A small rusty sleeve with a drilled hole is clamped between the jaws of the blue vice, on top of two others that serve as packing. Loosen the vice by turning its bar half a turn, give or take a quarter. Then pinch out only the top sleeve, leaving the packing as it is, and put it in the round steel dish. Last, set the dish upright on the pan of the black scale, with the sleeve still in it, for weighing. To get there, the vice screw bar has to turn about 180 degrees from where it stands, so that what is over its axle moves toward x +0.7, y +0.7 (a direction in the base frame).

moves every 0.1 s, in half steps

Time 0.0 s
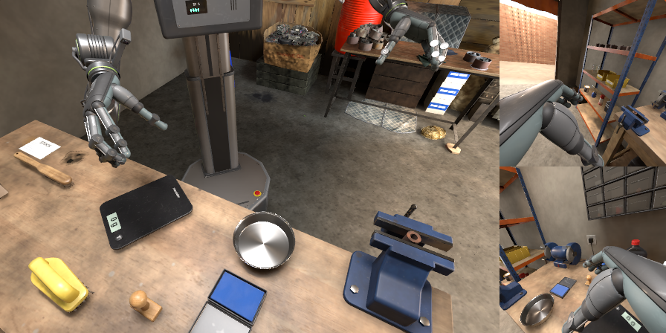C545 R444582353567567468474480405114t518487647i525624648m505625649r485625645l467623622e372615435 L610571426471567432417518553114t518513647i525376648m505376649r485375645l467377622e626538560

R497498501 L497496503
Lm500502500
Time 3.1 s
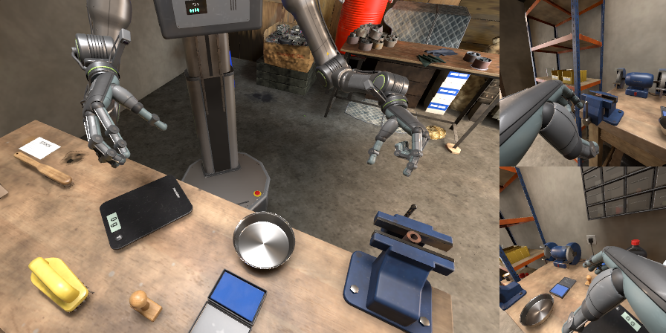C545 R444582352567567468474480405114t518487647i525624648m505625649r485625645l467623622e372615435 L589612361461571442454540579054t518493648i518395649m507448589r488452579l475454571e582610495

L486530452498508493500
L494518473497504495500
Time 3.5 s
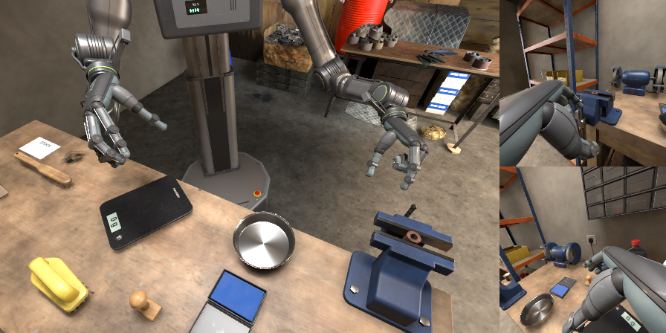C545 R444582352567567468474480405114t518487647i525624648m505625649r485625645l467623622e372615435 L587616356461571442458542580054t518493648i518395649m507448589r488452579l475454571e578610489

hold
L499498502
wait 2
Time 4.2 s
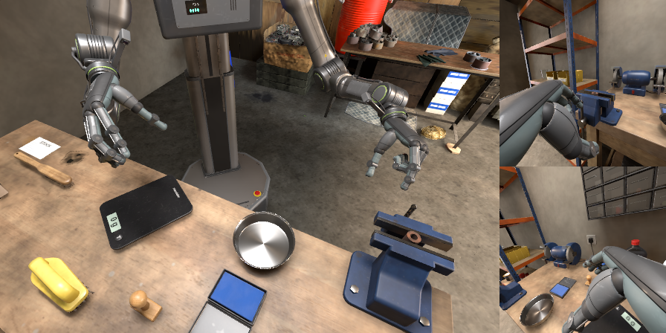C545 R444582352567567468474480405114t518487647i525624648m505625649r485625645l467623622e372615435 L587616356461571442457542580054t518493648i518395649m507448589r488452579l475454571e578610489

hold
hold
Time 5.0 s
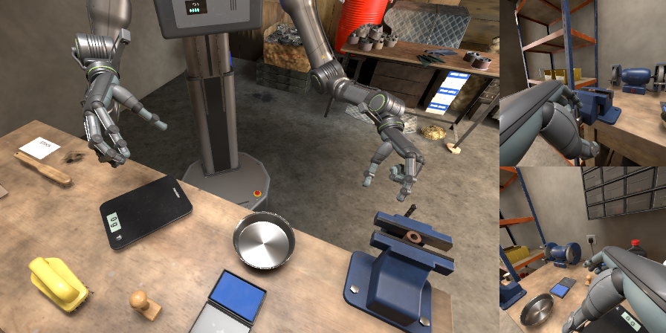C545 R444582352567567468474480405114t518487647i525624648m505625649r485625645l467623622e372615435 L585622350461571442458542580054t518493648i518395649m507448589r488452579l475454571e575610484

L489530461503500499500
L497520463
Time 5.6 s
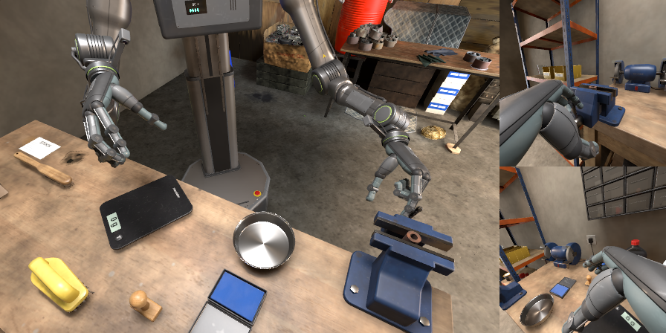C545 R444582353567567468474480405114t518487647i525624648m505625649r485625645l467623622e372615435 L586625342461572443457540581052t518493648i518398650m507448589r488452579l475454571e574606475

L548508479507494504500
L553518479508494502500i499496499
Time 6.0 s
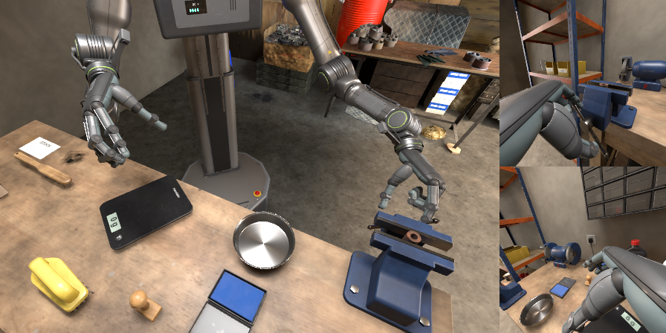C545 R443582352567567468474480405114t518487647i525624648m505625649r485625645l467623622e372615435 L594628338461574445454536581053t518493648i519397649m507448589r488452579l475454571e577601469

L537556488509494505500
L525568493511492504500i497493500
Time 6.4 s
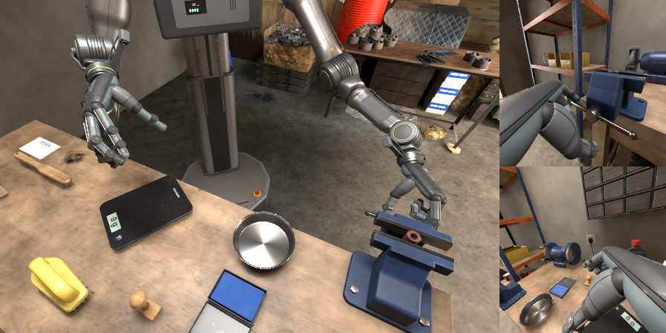C545 R443582352567567468474481405114t518487647i525624648m505625649r485625645l467623622e372615436 L599640335460575447450530581056t518493648i519390649m507448589r488452579l475454571e577596463

R501496504 L485560514509494505500
L475554521509494505500i497504500
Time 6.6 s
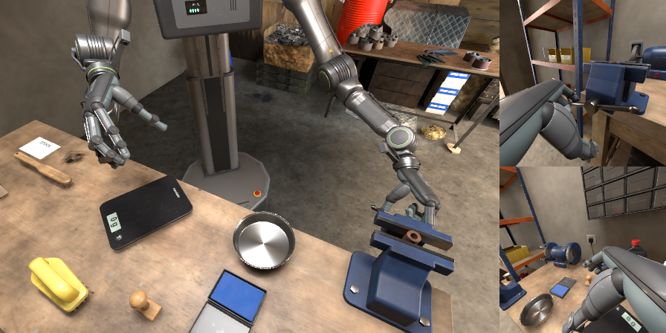C545 R444582352567567468474480405114t518487647i525624648m505625649r485625645l467623622e372615435 L597644336460576449449528581057t518493648i518389649m507448589r488452579l475454571e576597463

L465548525507494504500i498505500
L461540526507494504500i498508501
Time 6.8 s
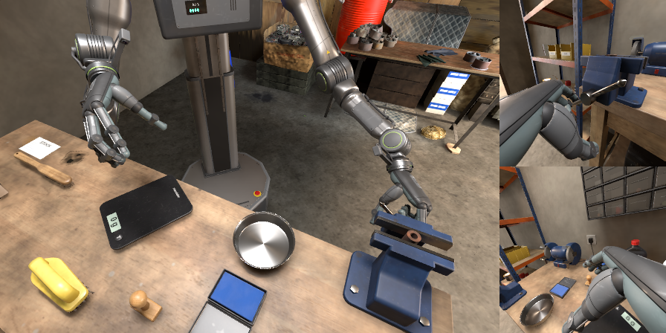C545 R444582353567567468474480405114t518487647i525624648m505625649r485625645l467623622e372615435 L595647337460576449448526581058t518493648i517387648m507448589r488452579l475454571e574599464

L463530524507494504500i498511501
L470520522i499513501
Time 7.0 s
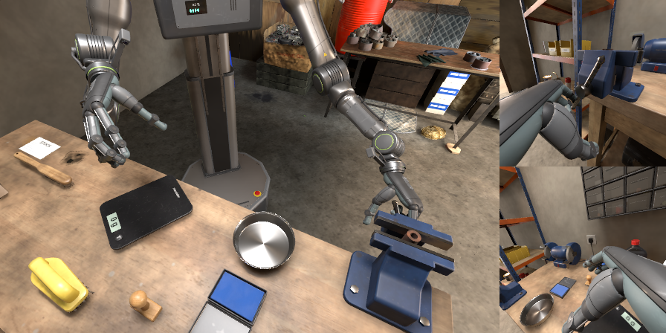C545 R444582352567567468474480405114t518487647i525624648m505625649r485625645l467623622e372615435 L592650339460577450446524581057t518493648i516388648m507448589r488452579l475454571e571601466

L482510517i500513501
R501498503 Li500511501
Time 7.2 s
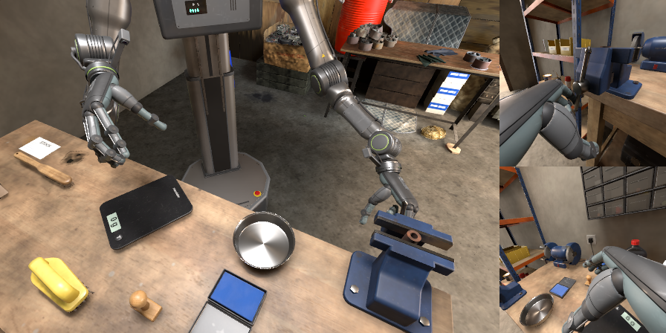C545 R443582352567567468474481405114t518487647i525624648m505625649r485625645l467623622e371615436 L590652340460577451446523581054t518493648i517394649m507448589r488452579l475454571e570603467

R501498503 Li500510500
Li500508500
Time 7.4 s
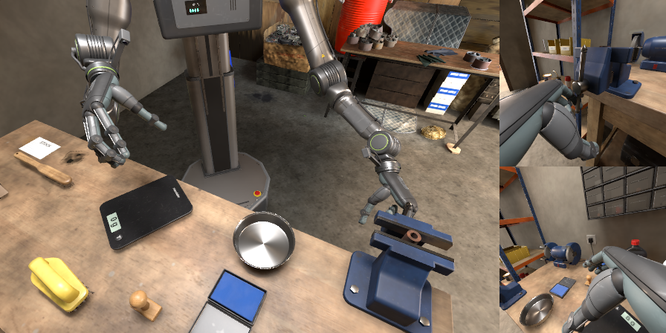C545 R444582352567567468474480405114t518487647i525624648m505625649r485625645l467623622e372615436 L590652340460577451446523581053t518493648i517397649m507448589r488452579l475454571e570603467

hold
Li500505500
hold
L503494511i500504500
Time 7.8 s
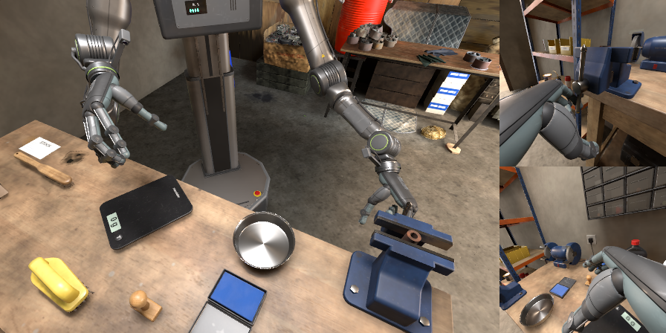C545 R444582352567567468474480405114t518487647i525624648m505625649r485625645l467623622e372615436 L590652340460577451446523581053t518493648i518397649m507448589r488452579l475454571e570603467

L505488516i499504500
L511476524i499504500
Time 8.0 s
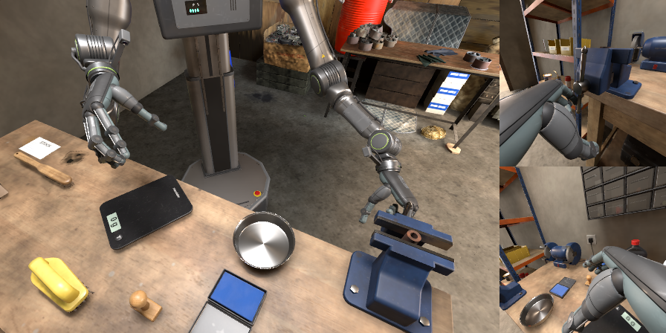C545 R444582352567567468474481405114t518487647i525624648m505625649r485625645l467623622e372615436 L590651341460577451446523581053t518493648i518396649m507448589r488452579l475454571e570603468

L517466533i499504500
L524452539500498500500
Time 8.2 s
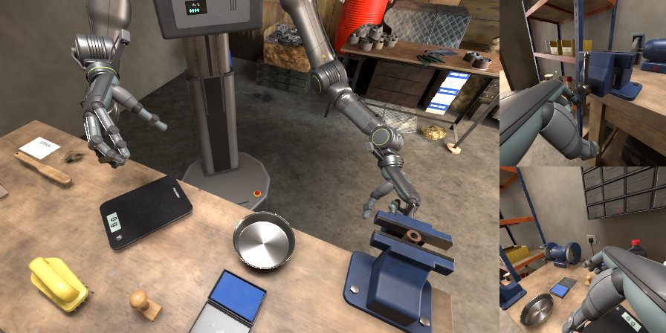C545 R444582352567567468474481405114t518487647i525624648m505625649r485625645l467623622e372615435 L592649343460577451445523581053t518493648i517397649m507448589r488452579l475454571e572605471

L524442539t500498500i501502500
L521426534502498501500t500495500i501497500
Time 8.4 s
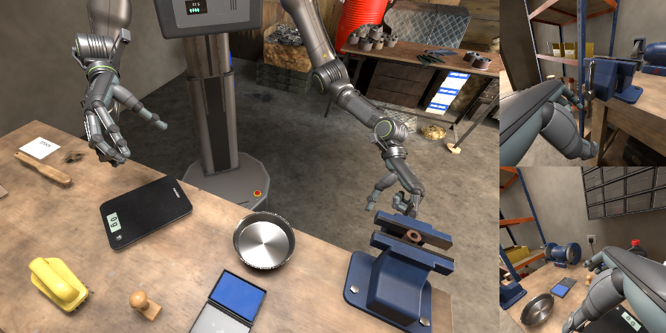C545 R444582353567567468474480405114t518487647i525624648m505625649r485625645l467623622e372615435 L594643347460577451445523580051t518492648i517399649m507448589r488452579l475454571e574606475

L518410529502496501500t500491500
L514390521504494501500t499490500
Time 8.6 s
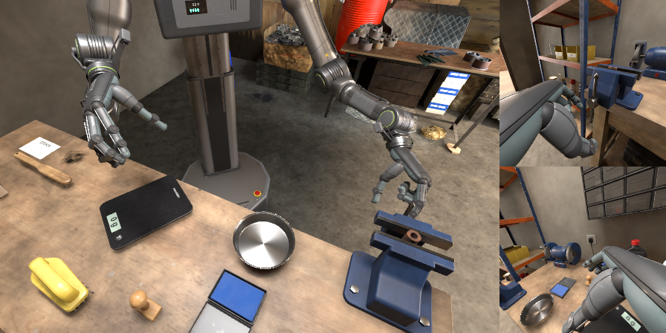C545 R444582352567567468474480405114t518487647i525624648m505625649r485625645l467623622e372615436 L596635349461578451443522580046t518486648i518397649m507448589r488452579l475454571e576606478

L510374516504492499500t500489500i500499500
L505362510504492499500t500490500
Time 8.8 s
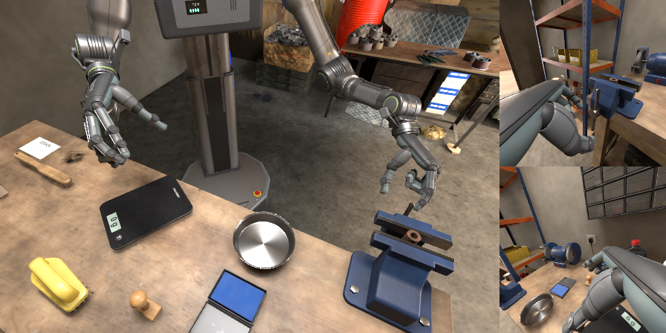C545 R444582352567567468474480405114t518487647i525624648m505625649r485625645l467623622e372615436 L597624350462579451441521578040t518480648i518397649m507448589r488452579l475454571e579605479

L504358508504492499500t501495499i501510500m500500499r500500499l500500499
L501364503506490500500t500502500i500502500m500501500r500499500l501500500
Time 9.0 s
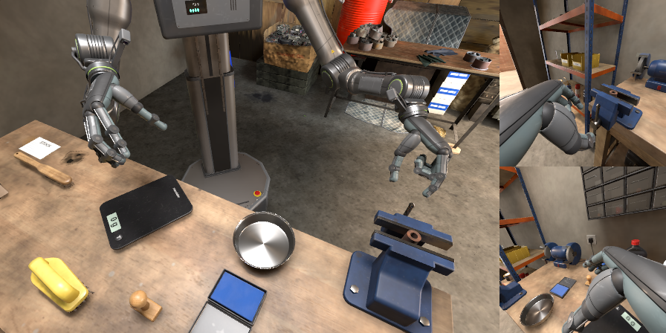C545 R444582352567567468474480405114t518487647i525624648m505625649r485625645l467623622e372615436 L598611351464579451439520577034t518476648i518402649m507448588r488452578l475454571e582602478

L497376495508488500500t500501500i500503500r500500501
L489402476511482499500t499498500i499503500r500500501
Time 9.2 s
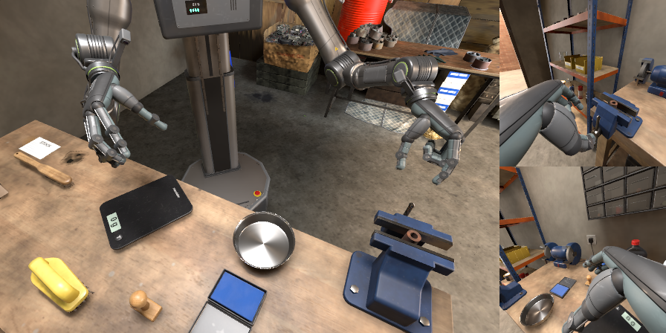C545 R444582352567567468474480405114t518487647i525624648m505625649r485625645l467623622e372615435 L598601350466581451436518575035t518478648i518401649m507449589r488452579l475454571e585599475

L481430454515478498500t500497500i500508500
L470466428520470498500t500497500i500510500m500499500
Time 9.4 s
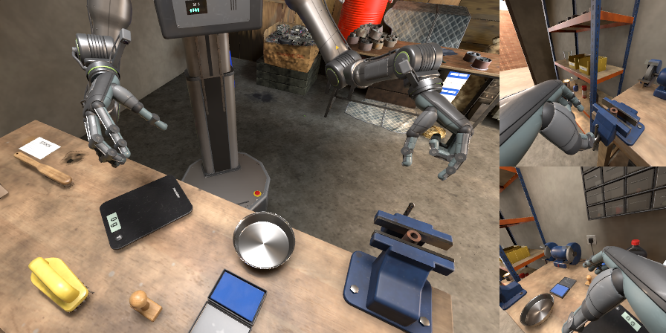C545 R444582353567567468474480405114t518487647i525624648m505625649r485625645l467623622e372615436 L596596346470583453431515570030t518476648i518407649m507449589r488452579l475454571e583596469

L464490407521466498500i500503500
L457508397521462498500t501485498i501514498m500500497r500500497l500500498
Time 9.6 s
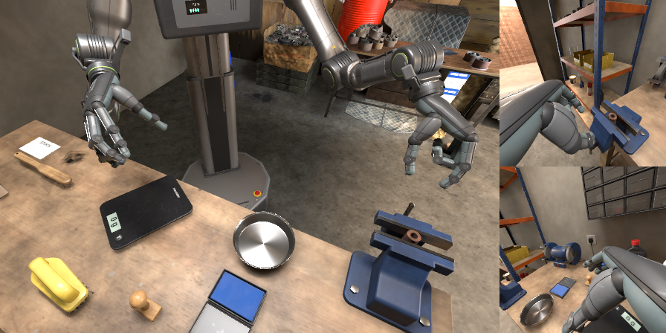C545 R444582352567567468474480405114t518487647i525624648m505625649r485625645l467623622e372615435 L594596337475586455423510563027t518474648i518410649m507448588r488452579l475454571e577592458

L455514394522460496500t500501500i500502500m500501500r500500499l499500500
L457514403522464496500t500501500i500501500m500500501
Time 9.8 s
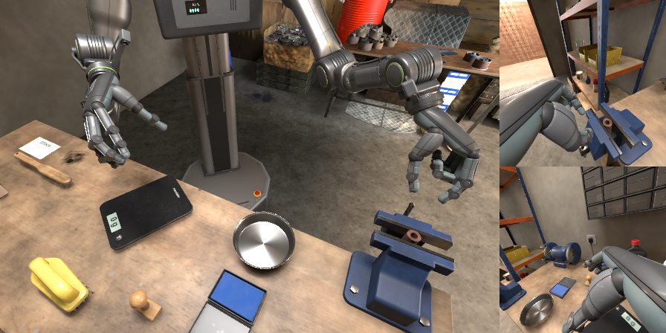C545 R444582352567567468474480405114t518487647i525624648m505625649r485625645l467623622e372615435 L590598328480589459416507554020t518470647i518415649m507449587r488452578l474454570e569587447

L461512417518468495500t499507501i499498501r500500501l500500501
L471508439514476496500
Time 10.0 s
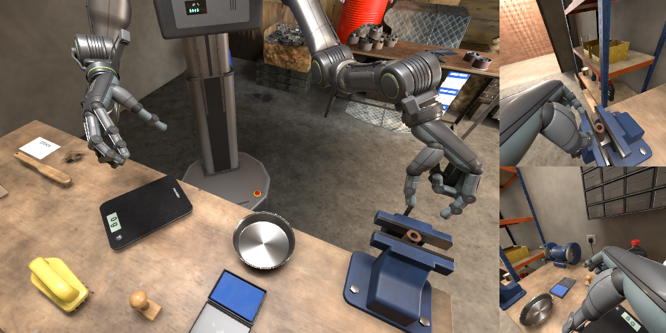C545 R443582352567567468474480405114t518487647i525624648m505625649r485625645l467623622e372615436 L587599321484591462412504547025t518473648i518414649m507448588r488452578l474454571e562579438

L479504460509482497500i500501500
L488502479
